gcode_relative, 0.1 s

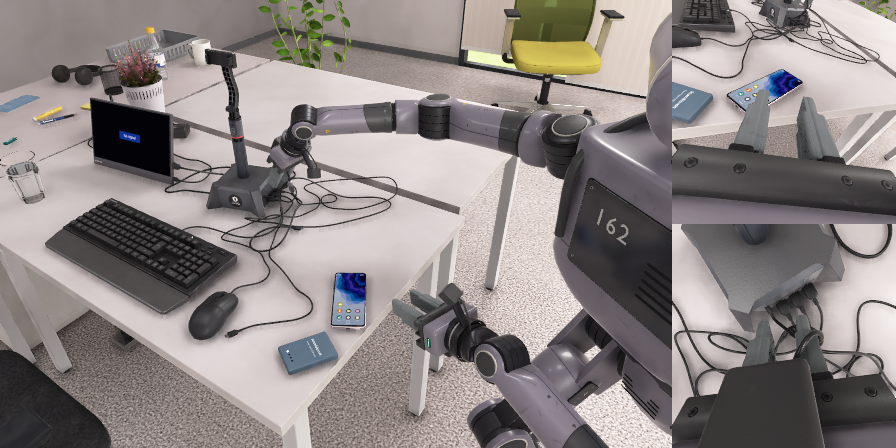R 478 -739 89, 27 -43 -86, -85 -52 0, 25. L 373 -209 99, 26 -94 -22, -96 -26 0, 30. Camera 692 398 752, -25 -78 -58, -95 33 -3

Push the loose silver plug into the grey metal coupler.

T1 G91 G1 X-6.4 Y7.7 Z0.3 A3.2 B1.7 C-1.9 S25.8
